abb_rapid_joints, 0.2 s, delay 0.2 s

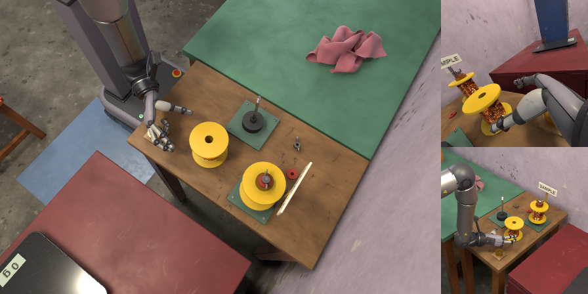R joints 112 19 -4 120 11 83 77, 497 -292 74, 93 14 -34, 15 -99 0, 81, tips 13 -11 103, 20 89 104, 5 90 105, -9 34 55. Torso joints 765. Base. Camera 727 -484 703, -19 31 -93, 84 54 1
MoveAbsJ [112.1,19.5,-4.0,119.7,11.2,83.2,76.5], vmax, fine, tool0;
g_MoveTo 80.6;
Set_thumb [13.0,-10.8,102.9];
Set_index [19.9,88.7,104.5];
Set_middle [5.4,90.0,105.2];
Set_ring [-8.6,33.9,55.2];
Set_torso [765.3];
Set_base [0.0,0.0,0.0];

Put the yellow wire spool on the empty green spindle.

MoveAbsJ [106.8,17.3,1.2,105.4,15.7,74.6,71.9], vmax, fine, tool0;
Set_thumb [13.1,-10.9,102.7];
Set_index [19.8,88.0,104.9];
Set_middle [5.5,90.6,104.7];
Set_ring [-8.6,34.0,55.1];
Set_base [-0.1,-0.1,0.0];
